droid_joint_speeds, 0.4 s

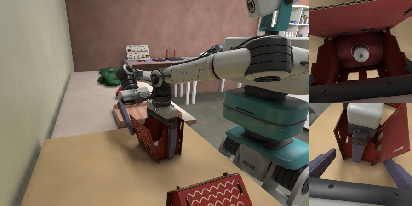R joints 45 50 -37 92 -75 89 -67, 457 -186 61, -9 70 -71, 99 13 0, 128. L joints 99 -10 -110 68 107 -73 77, 443 -109 13, 0 -1 -100, 4 -100 1, 121. Torso joints 338. Base. Camera 757 412 394, -46 -83 -33, -88 48 1

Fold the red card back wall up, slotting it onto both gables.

[-0.13, 0.13, 0.06, 0.31, -0.04, -0.25, 0.33, 0.13, 0.00, 0.00, 0.00, 0.00, 0.00, 0.00, 0.00, 0.06, 0.000, 0.000, 0.000, 0.000]
